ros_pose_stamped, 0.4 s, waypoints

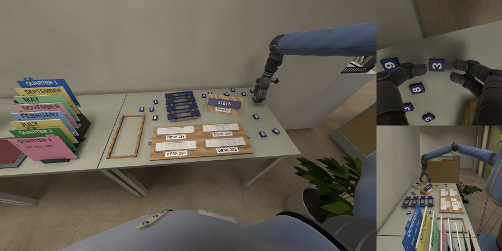R 892 -495 23, 0 0 -100, -98 20 0, 47, tips 0 -36 158, 15 34 160, -15 34 160. Base. Head 1 50. Camera 134 -6 605, 64 1 -77, 1 -100 0
pose: {position: {x: 0.8924, y: -0.4952, z: 0.0228}, orientation: {x: 0.632, y: -0.775, z: -0.002, w: 0.000}}
gripper: {position: 0.0474}
thumb: {thumb_x: 0.0000, thumb_y: -0.0361, thumb_z: 0.1584}
index: {index_x: 0.0152, index_y: 0.0340, index_z: 0.1600}
middle: {middle_x: -0.0152, middle_y: 0.0337, middle_z: 0.1598}
base: {forward: 0.0000, left: 0.0000, turn_left: 0.000}
head: {pan: 0.011, tilt: 0.866}

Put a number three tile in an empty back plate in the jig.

pose: {position: {x: 0.8957, y: -0.4951, z: 0.0102}, orientation: {x: 0.639, y: -0.769, z: -0.002, w: 0.000}}
gripper: {position: 0.0376}
thumb: {thumb_x: 0.0000, thumb_y: -0.0311, thumb_z: 0.1584}
index: {index_x: 0.0152, index_y: 0.0290, index_z: 0.1600}
middle: {middle_x: -0.0152, middle_y: 0.0287, middle_z: 0.1599}
base: {forward: 0.0000, left: 0.0001, turn_left: 0.000}
